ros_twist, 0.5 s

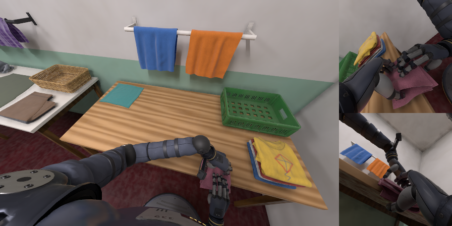R 300 -157 -2, 99 7 -14, 14 0 99, 69, tips 15 5 125, 21 89 126, 4 89 125, -12 89 122, -28 90 109. L 341 -161 24, 3 -3 -100, 4 100 -3, 73, tips 15 -3 124, 21 -91 125, 4 -91 125, -13 -91 122, -28 -93 108. Base. Head 14 48. Camera 126 19 629, 65 16 -74, 24 -97 0

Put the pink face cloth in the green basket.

right_twist: {linear: {x: -0.019, y: -0.002, z: 0.010}, angular: {x: 0.00, y: 0.00, z: 0.00}}
right_gripper: {position: 0.057}
right_thumb: {thumb_x: 0.000, thumb_y: 0.011, thumb_z: 0.000}
right_index: {index_x: 0.000, index_y: -0.010, index_z: 0.000}
right_middle: {middle_x: 0.000, middle_y: -0.008, middle_z: 0.000}
right_ring: {ring_x: 0.000, ring_y: -0.014, ring_z: 0.000}
right_little: {little_x: 0.000, little_y: -0.011, little_z: 0.000}
left_twist: {linear: {x: 0.000, y: 0.000, z: 0.000}, angular: {x: 0.00, y: 0.00, z: 0.00}}
left_gripper: {position: 0.073}
left_thumb: {thumb_x: 0.000, thumb_y: 0.000, thumb_z: 0.000}
left_index: {index_x: 0.000, index_y: 0.000, index_z: 0.000}
left_middle: {middle_x: 0.000, middle_y: 0.000, middle_z: 0.000}
left_ring: {ring_x: 0.000, ring_y: 0.000, ring_z: -0.002}
left_little: {little_x: 0.000, little_y: 0.000, little_z: 0.000}
cmd_vel: {linear: {x: 0.000, y: 0.000}, angular: {z: 0.000}}
head: {pan: 0.00, tilt: 0.00}
